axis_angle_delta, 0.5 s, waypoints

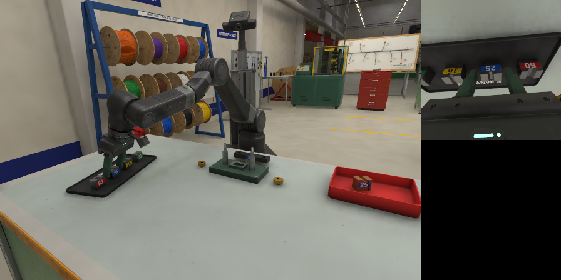R 527 -572 954, -14 -35 -93, 93 -36 -1, 52. Base. Camera 1241 -298 1257, -95 6 -30, 8 100 -5

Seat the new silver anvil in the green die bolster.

position: 0.0 0.0 0.1; gripper: 1.2
base: 0.0 0.0 0.0
